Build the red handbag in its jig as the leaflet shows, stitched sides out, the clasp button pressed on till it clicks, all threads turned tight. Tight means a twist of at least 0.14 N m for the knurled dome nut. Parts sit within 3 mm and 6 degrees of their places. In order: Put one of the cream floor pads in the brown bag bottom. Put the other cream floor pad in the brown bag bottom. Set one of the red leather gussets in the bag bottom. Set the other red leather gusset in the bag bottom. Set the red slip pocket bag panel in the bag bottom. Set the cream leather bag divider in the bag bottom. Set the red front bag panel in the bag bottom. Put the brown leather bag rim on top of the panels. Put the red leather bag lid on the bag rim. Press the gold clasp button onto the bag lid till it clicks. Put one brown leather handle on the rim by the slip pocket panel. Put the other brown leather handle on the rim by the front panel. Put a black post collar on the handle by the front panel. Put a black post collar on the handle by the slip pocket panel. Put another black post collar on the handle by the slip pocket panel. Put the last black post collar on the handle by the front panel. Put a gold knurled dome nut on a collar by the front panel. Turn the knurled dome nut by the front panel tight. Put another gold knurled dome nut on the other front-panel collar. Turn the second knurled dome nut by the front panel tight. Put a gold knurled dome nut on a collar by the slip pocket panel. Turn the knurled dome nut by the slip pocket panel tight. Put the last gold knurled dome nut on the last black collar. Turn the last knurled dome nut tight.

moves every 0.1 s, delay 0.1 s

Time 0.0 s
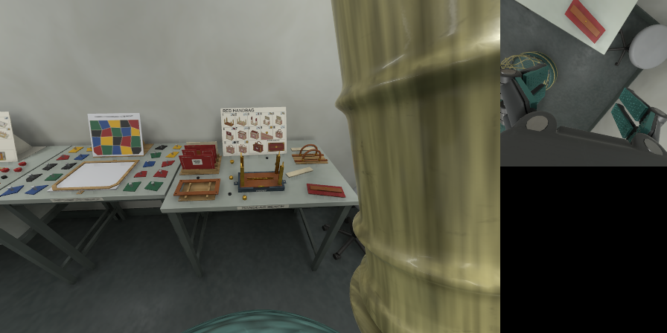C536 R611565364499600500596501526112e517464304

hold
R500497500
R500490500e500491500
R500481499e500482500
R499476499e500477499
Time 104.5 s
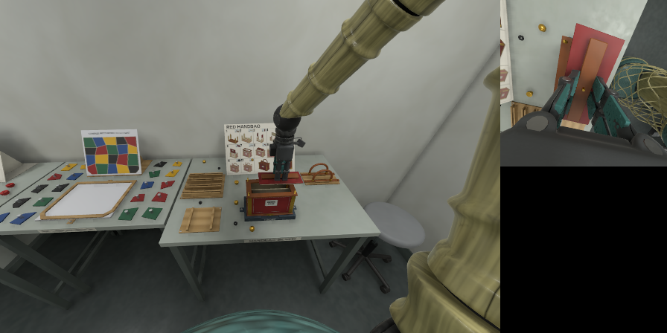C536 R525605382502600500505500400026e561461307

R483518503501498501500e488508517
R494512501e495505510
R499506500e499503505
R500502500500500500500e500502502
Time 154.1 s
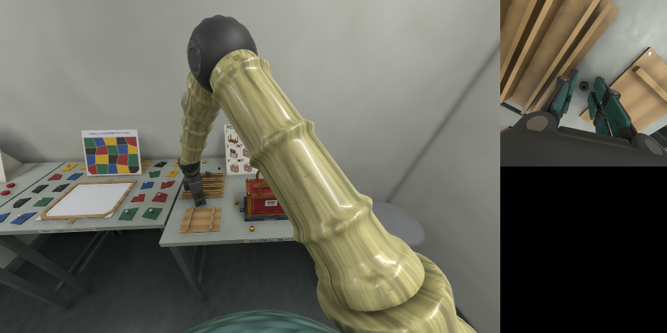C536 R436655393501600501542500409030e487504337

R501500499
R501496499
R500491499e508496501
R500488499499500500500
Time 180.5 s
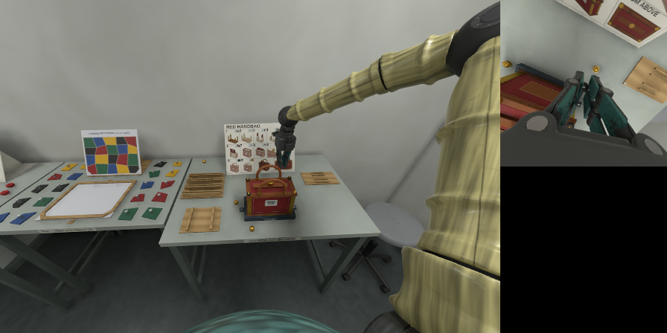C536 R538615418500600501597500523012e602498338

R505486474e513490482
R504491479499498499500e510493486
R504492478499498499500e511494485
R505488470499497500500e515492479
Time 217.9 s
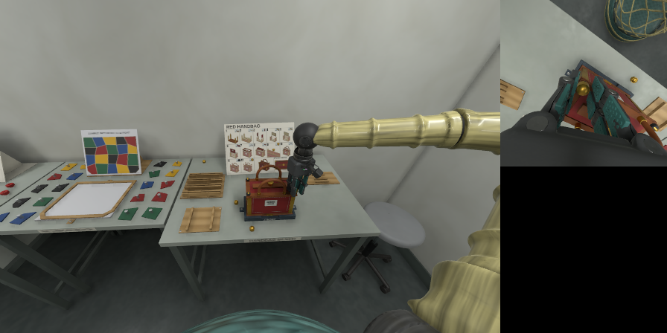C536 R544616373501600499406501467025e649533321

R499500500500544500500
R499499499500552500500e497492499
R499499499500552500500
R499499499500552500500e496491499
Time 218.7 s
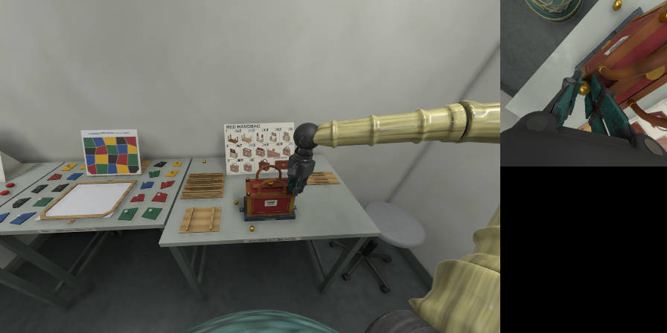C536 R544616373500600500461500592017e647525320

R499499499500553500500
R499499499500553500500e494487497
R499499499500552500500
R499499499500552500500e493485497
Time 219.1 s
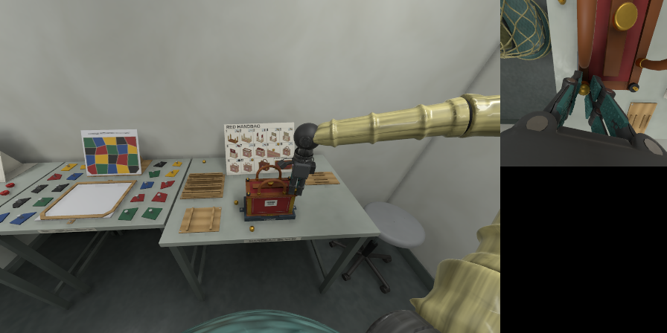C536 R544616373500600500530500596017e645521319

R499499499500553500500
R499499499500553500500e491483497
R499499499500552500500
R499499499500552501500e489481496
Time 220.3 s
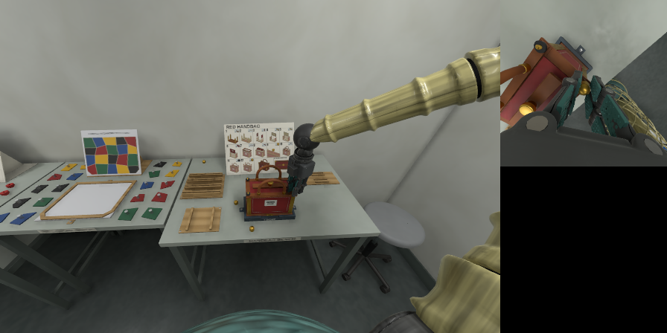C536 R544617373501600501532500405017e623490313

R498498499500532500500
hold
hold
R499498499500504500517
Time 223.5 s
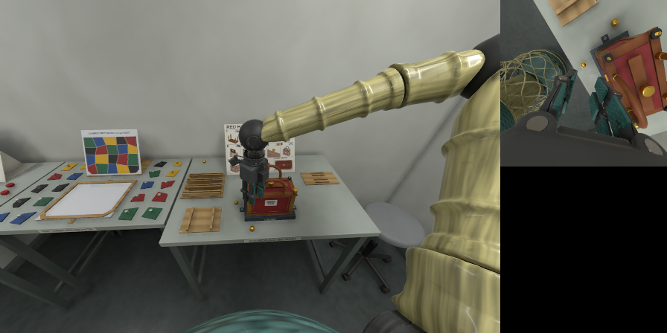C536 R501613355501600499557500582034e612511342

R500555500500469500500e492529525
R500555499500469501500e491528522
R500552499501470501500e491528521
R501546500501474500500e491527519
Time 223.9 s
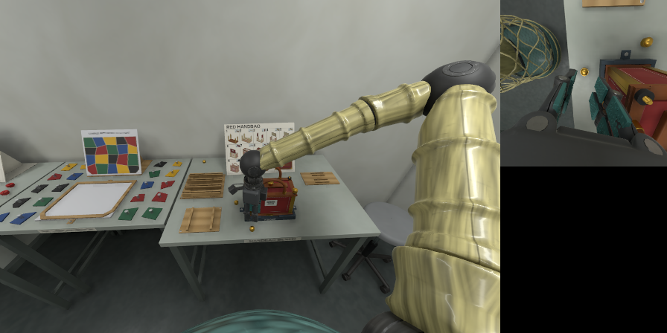C536 R501637355501600499514501599034e608523353

R501536500500481500500
R500522500500488501500
R500510499501494501500
hold
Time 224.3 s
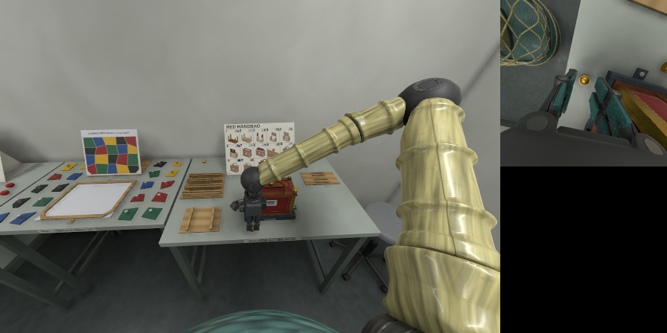C536 R501647355500600499494501600034e605529357

hold
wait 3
R500500501
hold
R500500500
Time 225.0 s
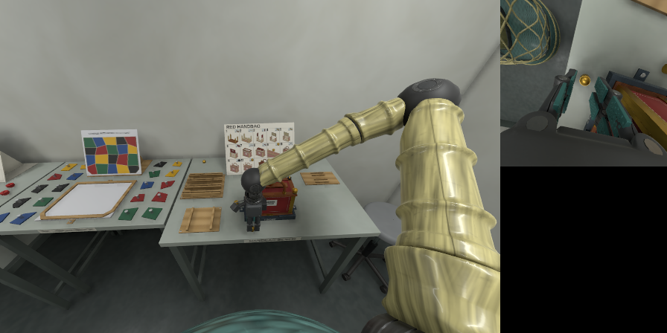C536 R502648355500600500493500600034e605529357

hold
hold
R498506500
R497512500500500499500
R497515500
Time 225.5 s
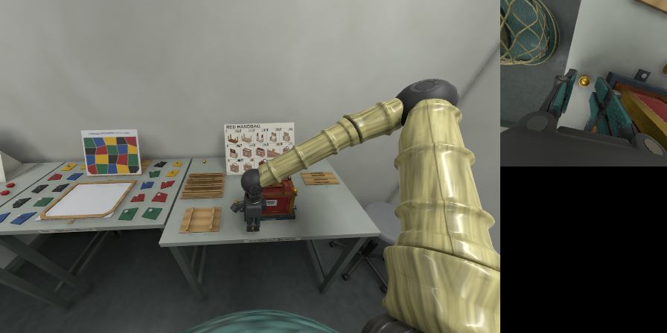C536 R501649355500600500493500600034e605529357

R498515500
R500512499e498509505
R500507499
R500503500
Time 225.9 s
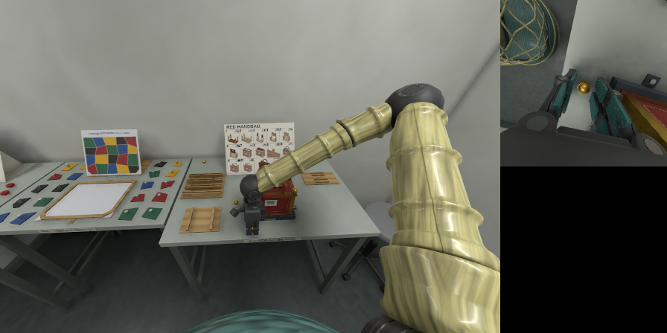C536 R501656355501600500493500600034e601533360

hold
hold
hold
R500500499500500500466
hold
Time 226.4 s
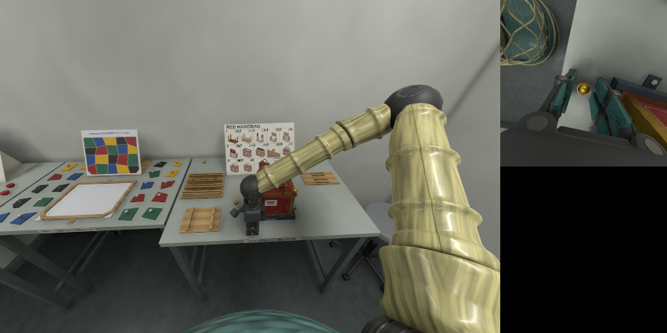C536 R501656355501600500493500600034e601533360

hold
hold
hold
hold
R499494500
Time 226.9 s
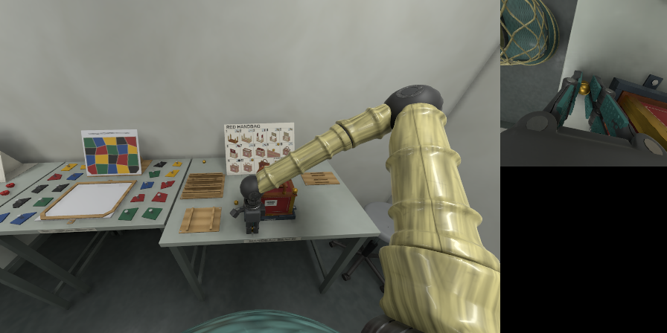C536 R501656355501600500493500600017e601533360

R499485500
R500472500e509487490
R500459500e513482485
R500451500e514478482
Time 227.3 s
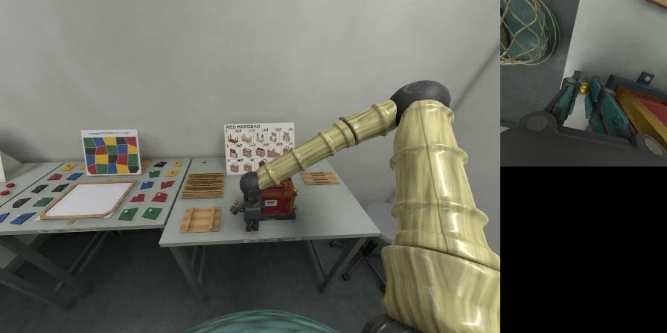C536 R501647355501600500493500600017e605527356

R499448500e514477481
R499447500e513477480
R499447500e512480481
R499449501499496500500e511484483
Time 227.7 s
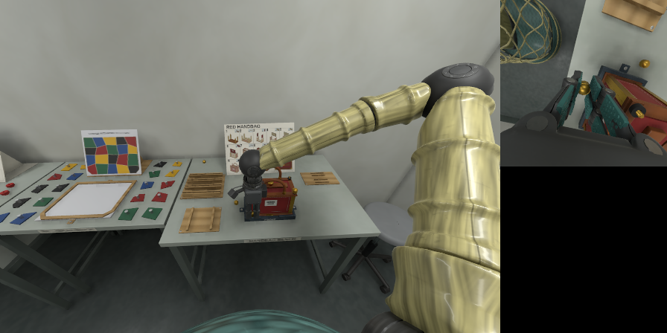C536 R501624355501600500493500600017e612518347

R499453502499489500500e509488486
R498463504500479499500e507494492
R497475506500469499500e504502499
R496486508500462500500e502508504
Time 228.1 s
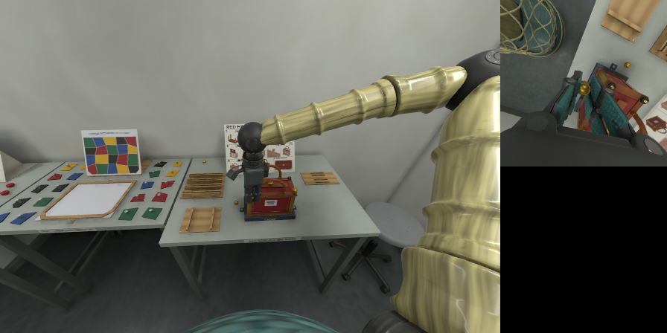C536 R500606356501600500470500595017e615515344

R496494508500457500500e502512507
R497498508500455500500e501514508
R497499508500454500500e501514508
R496499509500454500500e501514508
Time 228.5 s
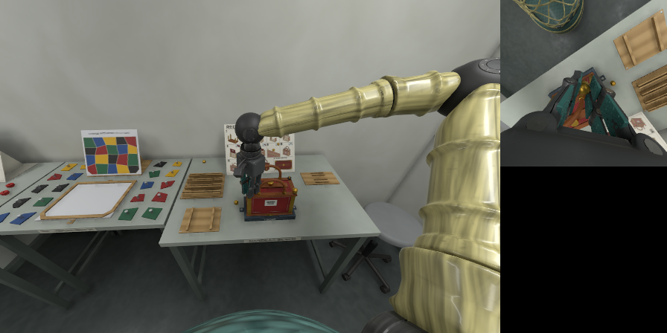C536 R499603360501600500418501558017e615521347

R496499509500454500500e501512507
R497499508500454500500e500513507
R497498508500454501500e499514507
R496499508500454500500e500512507
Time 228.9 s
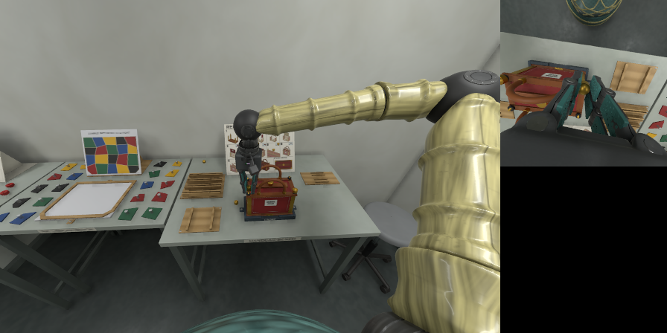C536 R498603363501600500400501492017e615526350

R496500508500455500500e498511507
R496503507501458500500e499511506
R497507506501465500500e499512506
R498509504500475500500
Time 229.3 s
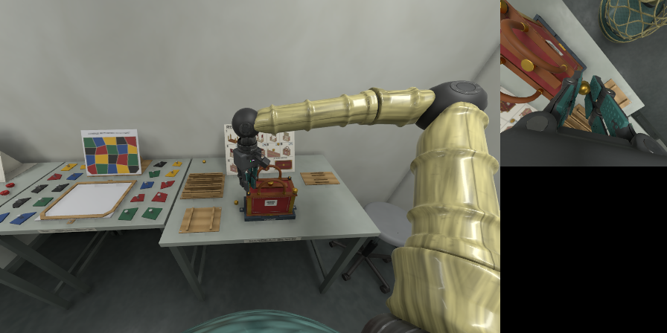C536 R496604367501600500426501433017e614531353

R499510502500487500500
R499507500500495500500
R500503499
hold
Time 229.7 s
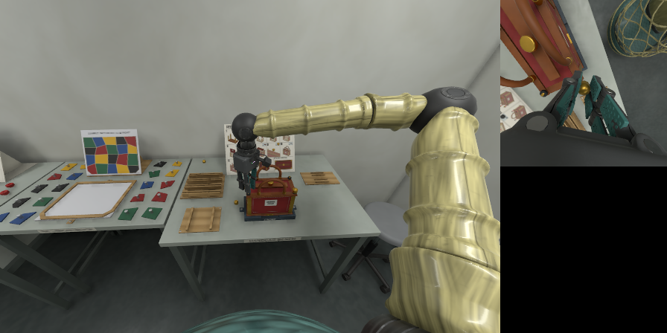C536 R496607368501600500439501421017e614533354

hold
hold
R500507505
R502514509
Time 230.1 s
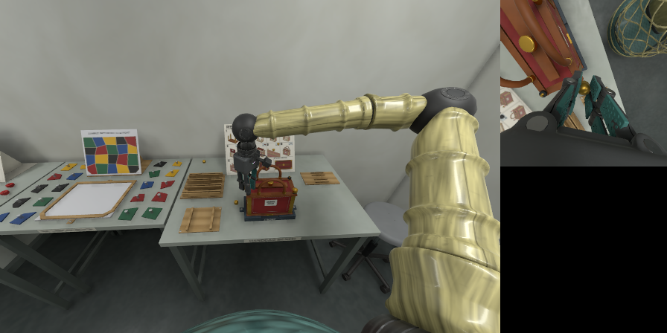C536 R496607368501600500439501421017e614533354

R502516508
R501513504
R500509501
R499506500500503500500
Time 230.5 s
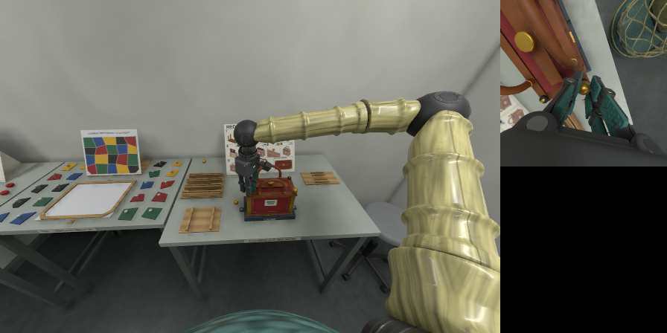C536 R497614371501600500439500421017e614536355

R499503500500522500500e500501501
R499502500500541500500
R499502500500550501500e499492497
R499500500501552500500
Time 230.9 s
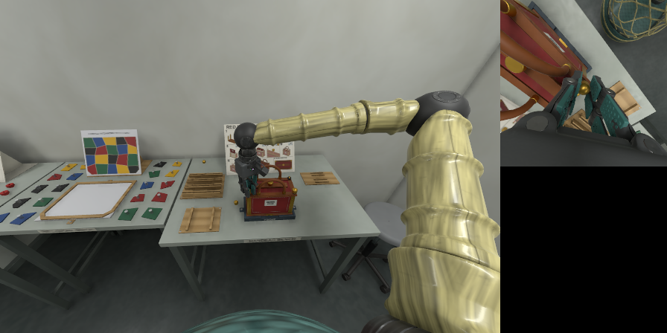C536 R497615371501600499408500461017e613534355

R499500500501552500500e497490497
R499499500500552500500
R499499500500552500500e497489497
R498499500501552500500
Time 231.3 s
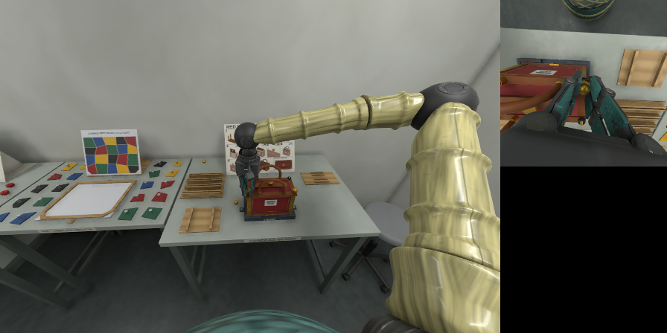C536 R497615371501600500404501528017e612530353

R498499500500552500500e496488497
R498499500500551500500
R499499500500551500500e496488496
R499499500500552500500
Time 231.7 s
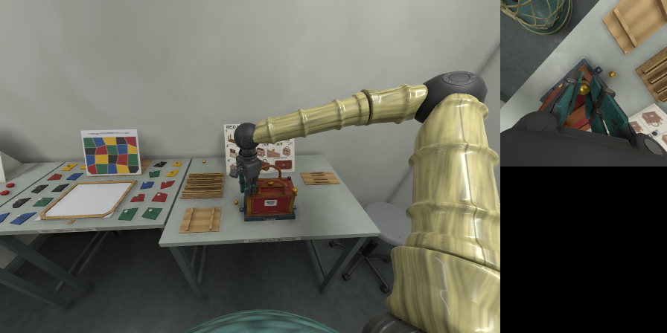C536 R497615371501600500451501587017e610525352

R498499500500552500500e494486496
R498499500500552500500e494487496
R498499500500552500500
R499499500500551500500e493484494
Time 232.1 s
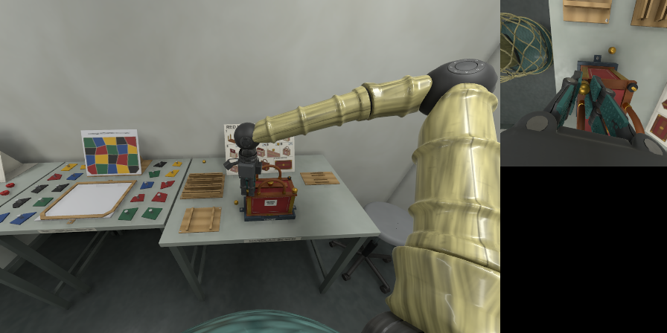C536 R497615371501600499527500596017e608519350

R498499500500551500500e493485495
R498499500500552500500
R498499500500552500500e490481493
R498499500500551500500e491483493
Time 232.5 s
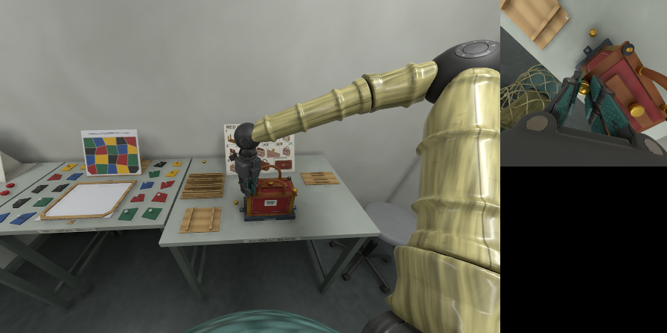C536 R497616371501600499591499541017e604510347

R498499500500551500500e489481492
R499499500500552500500e488479491
R498499499500552500500e486478490
R498499499500551500500e484477489
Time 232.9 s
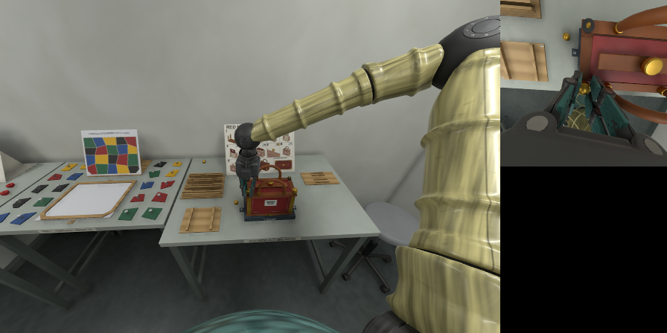C536 R497616371501600499594499465017e599501343

R498499500500551500500e482477488
R498499499500552500500e481476488
R498499499500552500500
R498498499500548500500e478475486
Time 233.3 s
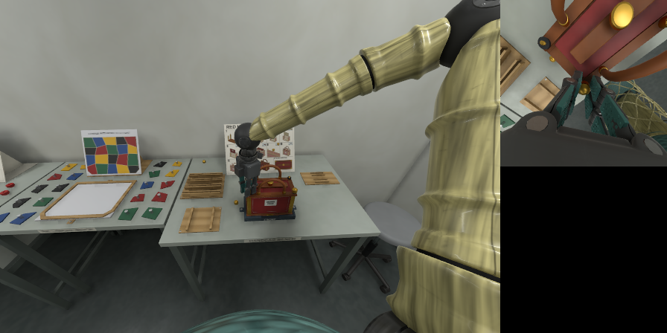C536 R497616371501600500542499409017e590490337

R498498499500530500500
hold
R499498500
hold
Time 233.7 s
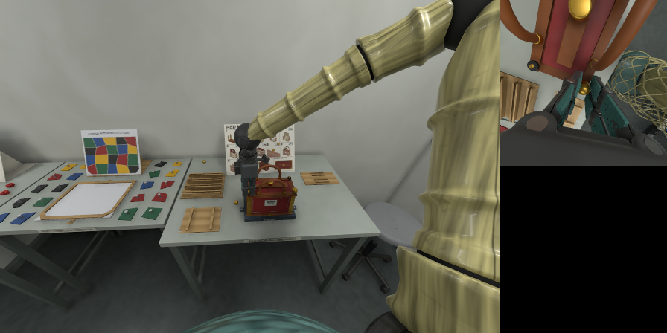C536 R497616371501600500516500401017e587487335

R498498499500496500510
R498499499500477500507e512512507
R499499499500457500500
R501501500500448500500e523527514
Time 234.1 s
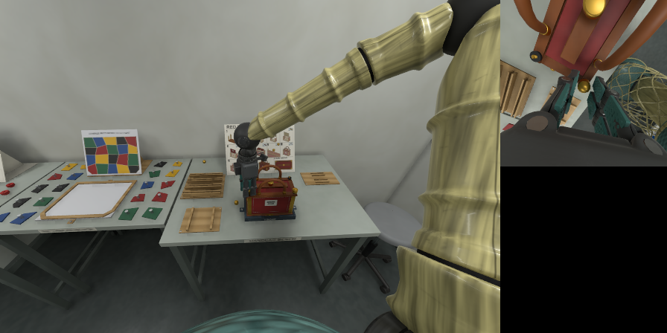C536 R497615371501600500539499408025e589489337

R501500500500447500500
R500500500500447500500e520526513
R499500500500447500500e518526513
R500501500500447500500e515524512
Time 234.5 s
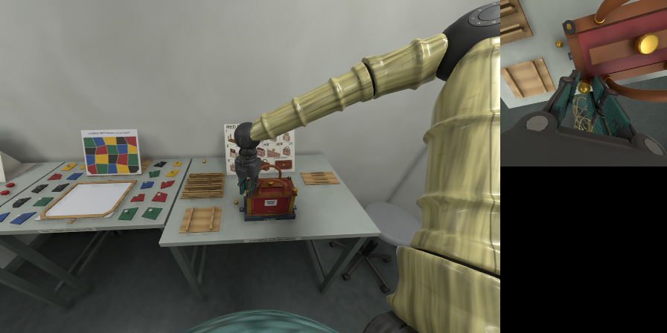C536 R497615371501600500596499473024e600502343

R500501500500447500500e513522510
R500500499500447500500e511522509
R499500499500447500500
R500500500500447500500e509518507
